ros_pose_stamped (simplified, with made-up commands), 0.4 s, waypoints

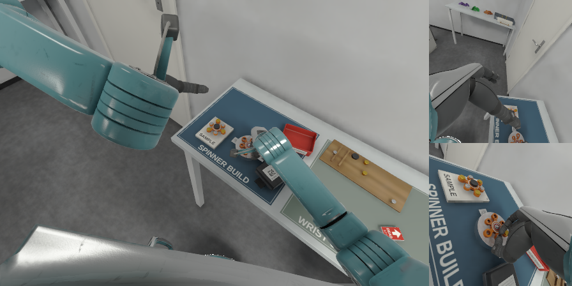R 499 -52 22, 0 0 -100, 100 4 0, 2, tips 17 34 105, 19 57 107, 6 45 63. L 420 143 336, 72 -36 -59, -23 -93 29, 96, tips 15 12 123, 21 -106 124, 4 -106 125. Base. Camera 114 12 625, 54 10 -83, 18 -98 0
right_pose: {position: {x: 0.4994, y: -0.0524, z: 0.0218}, orientation: {x: -0.694, y: -0.720, z: -0.001, w: 0.001}}
right_gripper: {position: 0.0024}
right_thumb: {thumb_x: 0.0174, thumb_y: 0.0336, thumb_z: 0.1053}
right_index: {index_x: 0.0186, index_y: 0.0568, index_z: 0.1073}
right_middle: {middle_x: 0.0063, middle_y: 0.0453, middle_z: 0.0630}
left_pose: {position: {x: 0.4198, y: 0.1430, z: 0.3358}, orientation: {x: 0.890, y: -0.045, z: 0.416, w: 0.182}}
left_gripper: {position: 0.0960}
left_thumb: {thumb_x: 0.0152, thumb_y: 0.0119, thumb_z: 0.1231}
left_index: {index_x: 0.0212, index_y: -0.1056, index_z: 0.1242}
left_middle: {middle_x: 0.0041, middle_y: -0.1062, middle_z: 0.1253}
base: {forward: 0.0000, left: 0.0000, turn_left: 0.000}

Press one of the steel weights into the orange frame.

right_pose: {position: {x: 0.4997, y: -0.0530, z: 0.0281}, orientation: {x: -0.694, y: -0.720, z: 0.000, w: 0.001}}
right_gripper: {position: 0.0166}
right_thumb: {thumb_x: 0.0168, thumb_y: 0.0236, thumb_z: 0.1064}
right_index: {index_x: 0.0171, index_y: 0.0688, index_z: 0.1074}
right_middle: {middle_x: 0.0063, middle_y: 0.0448, middle_z: 0.0680}
left_pose: {position: {x: 0.4199, y: 0.1430, z: 0.3363}, orientation: {x: 0.890, y: -0.045, z: 0.416, w: 0.182}}
base: {forward: -0.0002, left: -0.0002, turn_left: 0.000}
